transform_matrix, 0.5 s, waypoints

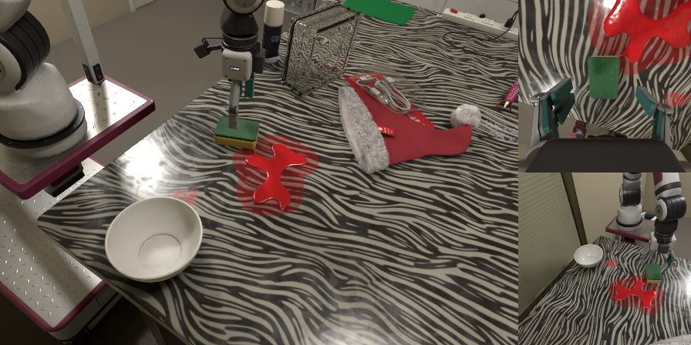R 650 255 91, 1 1 -100, 40 -92 -1, 99. Camera 968 -234 547, -30 59 -75, 84 53 8
matrix: 0.916 0.401 0.010 0.650 0.401 -0.916 0.011 0.255 0.013 -0.006 -1.000 0.091; gripper: 0.099

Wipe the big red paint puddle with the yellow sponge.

matrix: 0.916 0.401 0.010 0.650 0.401 -0.916 0.011 0.255 0.013 -0.006 -1.000 0.048; gripper: 0.084
